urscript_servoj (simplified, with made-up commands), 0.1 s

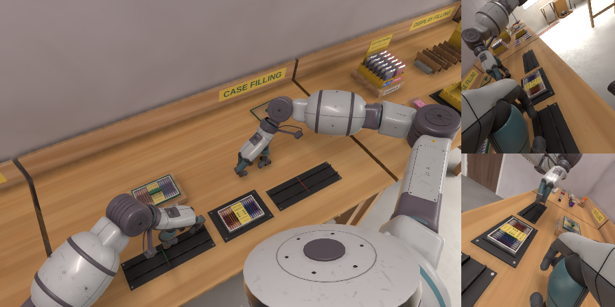R joints 137 64 -108 108 127 -60 -58, 638 -238 35, -8 2 -100, 0 100 2, 28, tips 24 24 133, 24 92 135, 9 54 92. L joints 102 58 -63 131 97 -68 -19, 528 93 65, -2 0 -100, -5 100 0, 22, tips 24 -28 134, 25 -88 135, 9 -54 93. Torso joints 284. Base. Camera 103 229 1025, 51 -35 -79, -53 -85 3
right: servoj([2.3893, 1.1237, -1.8931, 1.8863, 2.2175, -1.0478, -1.0104])
right: rq_move(194)
right: set_thumb([0.024, 0.024, 0.133])
right: set_index([0.024, 0.092, 0.135])
right: set_middle([0.009, 0.054, 0.092])
left: servoj([1.7869, 1.0135, -1.1054, 2.2841, 1.6920, -1.1812, -0.3243])
left: rq_move(207)
left: set_thumb([0.024, -0.028, 0.134])
left: set_index([0.025, -0.088, 0.135])
left: set_middle([0.009, -0.054, 0.093])
set_torso([0.284])
set_base([0.000, 0.000, 0.0000])

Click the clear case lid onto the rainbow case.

right: servoj([2.4107, 1.1071, -1.9111, 1.7716, 2.2569, -1.1077, -1.1111])
right: rq_move(193)
left: servoj([1.7950, 1.0131, -1.1005, 2.2855, 1.6981, -1.1864, -0.3205])
set_torso([0.280])
set_base([0.000, 0.000, -0.0003])
